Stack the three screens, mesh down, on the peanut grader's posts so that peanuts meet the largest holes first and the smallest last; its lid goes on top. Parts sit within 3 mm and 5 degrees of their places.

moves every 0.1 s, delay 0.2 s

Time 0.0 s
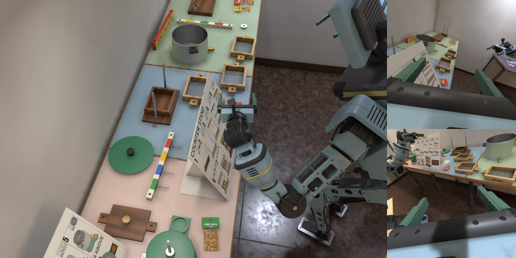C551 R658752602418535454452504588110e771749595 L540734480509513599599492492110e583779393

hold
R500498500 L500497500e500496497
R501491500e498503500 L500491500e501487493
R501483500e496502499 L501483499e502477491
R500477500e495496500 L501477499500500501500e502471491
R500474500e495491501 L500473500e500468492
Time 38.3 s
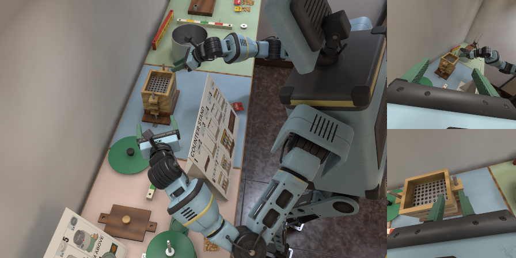C551 R481756547420559514517500598040e596748566 L468713427475518595595488528097e538741337

R537487531500499500520 L485518480495482495495
R536489533 L485518480495482495500
R535490535500500500522 L484517480496482496494
R534491535 L484518480496482496500
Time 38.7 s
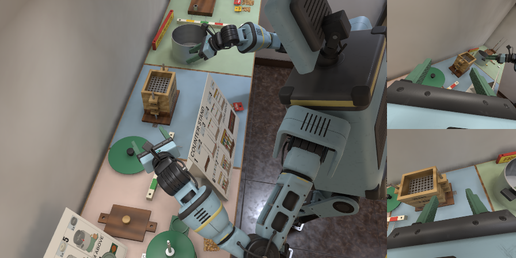C551 R498750559420559513517500599074e612746577 L461721419453527584584484552087e545739331

R532491533500500500516e538485519 L485518480495482495495
R528491529 L486518479495482495500
R523492524500500500506 L486517479496482495495
R517495518 L486517479496482495500
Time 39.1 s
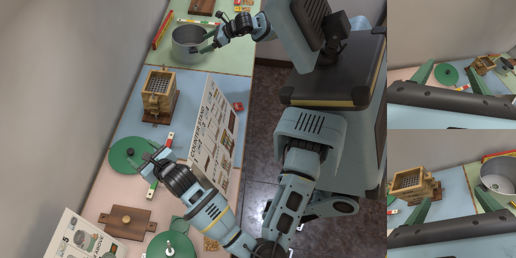C551 R513746573420559514517500599104e629740585 L454728410435536567566483574076e547737329

R512497513 L486518479495482496495
R507498507 L487518479495482496500
L487518479496482495495
L487521480496482495500
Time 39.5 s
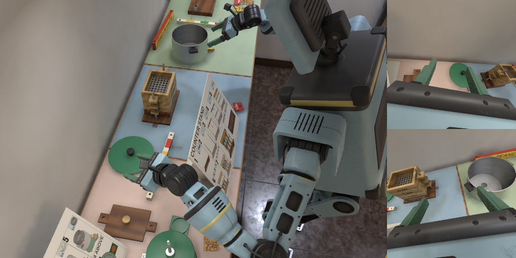C551 R519744580420559514517500599110e636737587 L448736401422544545543485589066e547738330

L488524481496482496497
L489529482495482496500
L490535484495482495500
L490542487496483495500
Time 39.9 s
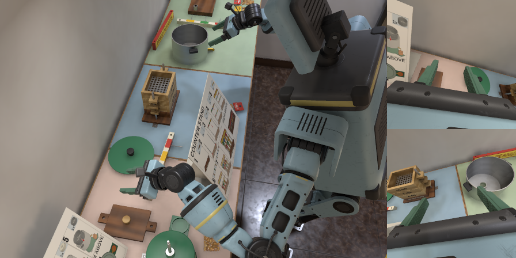C551 R520744580420559514517500599110e636737587 L442746393417552520516488598058e543739333

L491547490496484495500
L493540493497487497500
L496530497498492498500
L497525499498494498500e492496503
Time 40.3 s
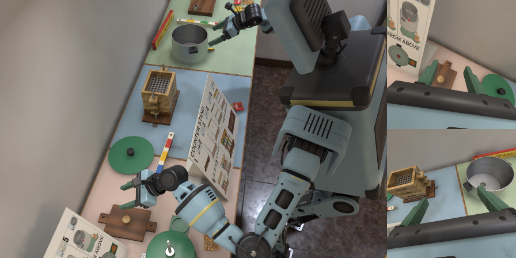C551 R520744581420559514517500599110e636737587 L438765387419558496491494599058e540749340

L496524500498494499500e483472494
L496522499499494499500e479463493
L497522498499495499500e481468497
L498522498499495498500e482475502
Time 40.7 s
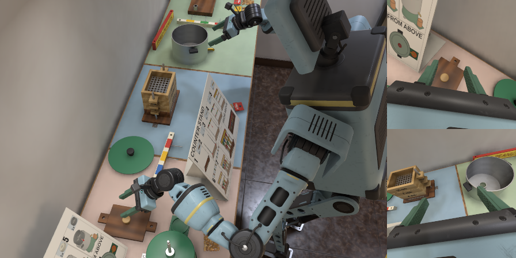C551 R520744581420559514517500599110e636737587 L436776386421560486480497598058e534741340

L498520498499495498500e483481506
L498519498499496498500e485488508
L498515499499497499500e490493507
hold
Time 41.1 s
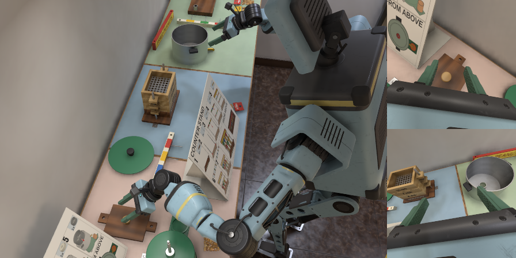C551 R520744581420559514517500599110e636737587 L435785384424561478472499596058e527732342

hold
hold
hold
L501508501500501500500e496494501
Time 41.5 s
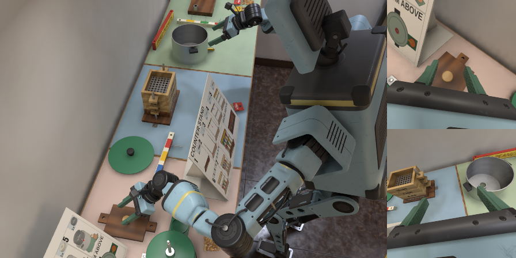C551 R520744581420559514517500599110e636737587 L435788384425561476470500595058e525732343

L501515501e490486504
L500516501500501500500e487482506
L500515500500501500500e487482508
L500516499e487482509
